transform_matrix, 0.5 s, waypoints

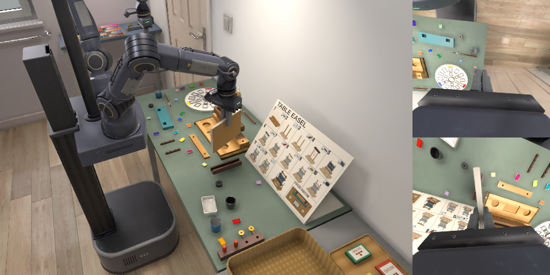R 431 -391 221, 0 -1 -100, -38 92 0, 10. L 337 336 331, 0 0 -100, 0 100 0, 2. Base. Camera -22 -1257 911, 31 73 -62, 91 -41 -4
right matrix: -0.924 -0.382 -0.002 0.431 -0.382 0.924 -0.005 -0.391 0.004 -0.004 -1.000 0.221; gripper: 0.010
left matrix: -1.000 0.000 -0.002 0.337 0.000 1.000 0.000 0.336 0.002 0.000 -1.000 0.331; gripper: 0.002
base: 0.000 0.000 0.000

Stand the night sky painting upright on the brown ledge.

right matrix: -0.543 -0.840 -0.001 0.475 -0.840 0.543 -0.003 -0.308 0.003 -0.001 -1.000 0.255; gripper: 0.007
left matrix: -1.000 0.000 -0.001 0.338 0.000 1.000 0.000 0.336 0.001 0.000 -1.000 0.331; gripper: 0.006
base: 0.000 0.000 0.001
